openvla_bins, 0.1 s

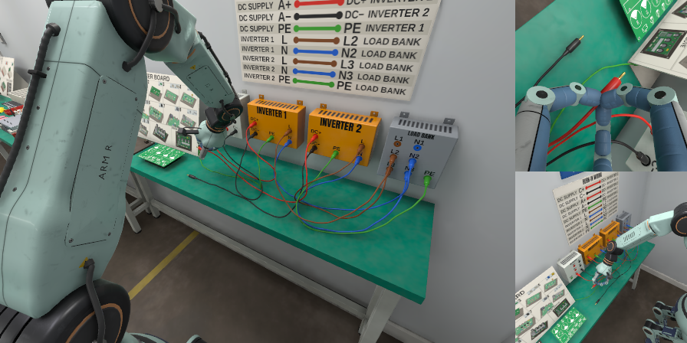R -180 -72 826, -39 42 82, 23 -82 52, 1, tips 0 -8 133, 6 4 130, -8 7 133. Camera 519, -6 -81 -58

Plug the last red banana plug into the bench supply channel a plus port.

127 117 123 120 142 136 0 128 128 128 127 128 128 128 128 128
